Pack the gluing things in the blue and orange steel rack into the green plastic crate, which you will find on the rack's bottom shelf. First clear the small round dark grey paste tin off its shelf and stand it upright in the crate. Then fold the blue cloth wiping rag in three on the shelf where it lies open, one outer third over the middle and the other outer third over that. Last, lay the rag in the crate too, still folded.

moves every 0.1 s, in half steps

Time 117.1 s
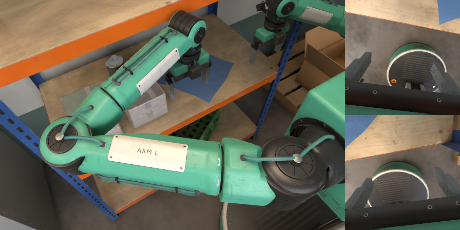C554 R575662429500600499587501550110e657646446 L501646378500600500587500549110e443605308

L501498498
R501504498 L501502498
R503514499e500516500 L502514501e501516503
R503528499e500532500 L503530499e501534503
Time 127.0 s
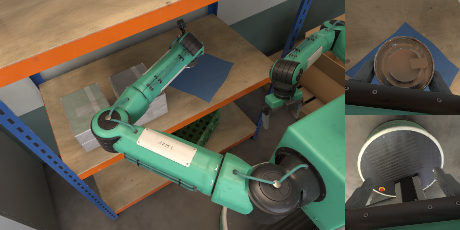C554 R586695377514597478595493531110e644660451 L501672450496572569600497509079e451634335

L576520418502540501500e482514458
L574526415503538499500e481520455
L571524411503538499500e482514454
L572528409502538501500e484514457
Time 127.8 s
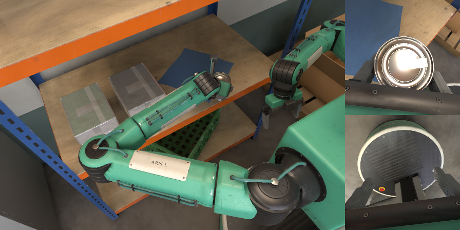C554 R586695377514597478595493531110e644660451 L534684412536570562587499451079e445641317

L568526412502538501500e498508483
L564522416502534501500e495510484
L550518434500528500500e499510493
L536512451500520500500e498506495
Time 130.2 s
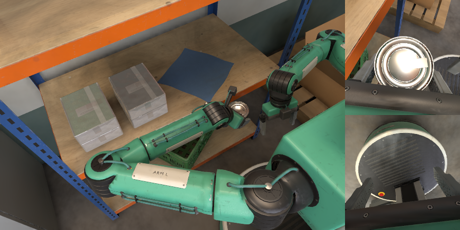C554 R586708377514597478595493531110e645671450 L549703392552569550569500428079e444655314

R501532498e502536501 L501530498e500532500
R503532499e502536501 L501530498e500534500
R502536501e502540501 L501534498e500538500
R500544500e503544499 L501542498e500544500
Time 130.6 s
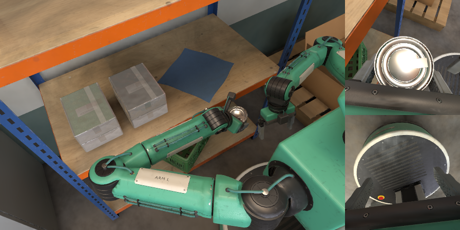C554 R586716377514597478595493531110e645679450 L549711392552569550569500428079e444663314

R500538500e503540499 L500538500e500540500
R501534498e502536501 L500534500e500536500
R501534498e502536501 L503532499e500536500
R501534498e502536501 L503530499e500534500
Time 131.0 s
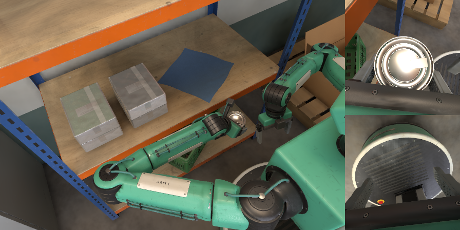C554 R586723377514597478595493531110e645687450 L549718392552569550569500428079e444671314

R501532498e502534501 L501528498e500532500
R501532498e502534501 L501530498e499532497
R501530498e502534501 L501528498e498532499
R502532501e502536501 L501532498e500534500
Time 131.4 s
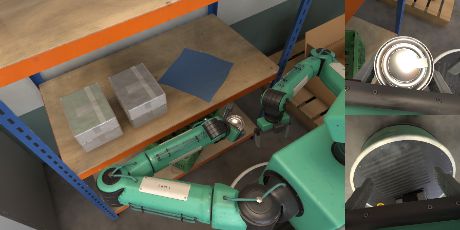C554 R586730377514597478595493531110e645694450 L549725392552569550569500428079e444678314

R502538501e502540501 L501536498e500538500
R500542500e503544499 L500540500e500542500
R501536498e503538499 L500534500e500538500
R501530498e502532501 L501530498e500532500
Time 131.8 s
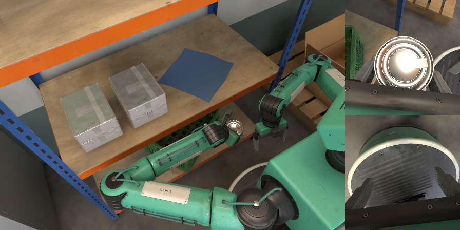C554 R586739377514597478595493531110e645703450 L549734392552569550569500428079e444686314

R501532498e502534501 L501530498e500532500
R500530500e502534501 L501526498e500532500
R500520500e499528502 L500518500e498526499
Re498512504
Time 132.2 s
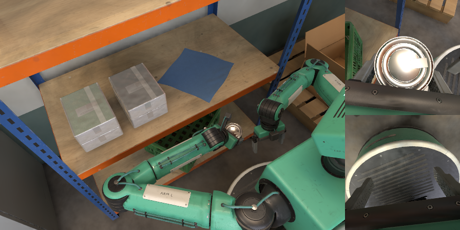C554 R586745377514597478595493531110e644709450 L549740392552569550569500428079e444693314

R501500498
hold
hold
hold
L477514505500490500500
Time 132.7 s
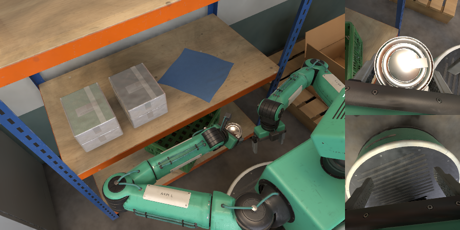C554 R586744377514597478595493531110e644709451 L549739392552569550569500428079e444693314

L447530514500480500500
L421542521500470500500
L408546523500466500500
L401550523500462500500
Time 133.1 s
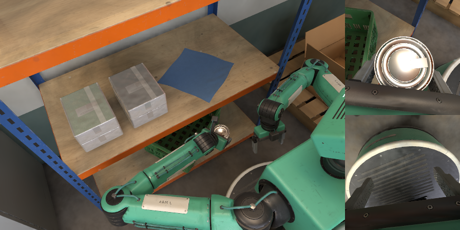C554 R586744377514597478595493531110e644709451 L534748396541569559582500443079e443698303

L398552524500462500500
L400554525500462500500e501520460
L401554528499462502500
L408550534499462502500
